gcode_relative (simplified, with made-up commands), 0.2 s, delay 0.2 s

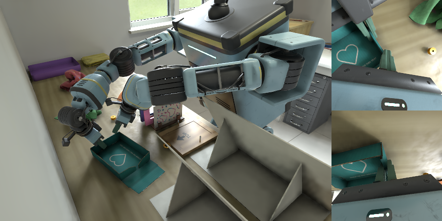R 543 -123 826, -38 -14 -92, 34 -94 0, 6. L 473 -151 861, 48 -22 -85, -43 -90 0, 0. Base. Camera 594 631 1434, -36 -76 -54, -89 45 -4

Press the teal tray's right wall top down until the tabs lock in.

T1 G91 G1 X0.1 Y0.0 Z0.0 A-0.1 B0.3 C0.1 S7.8
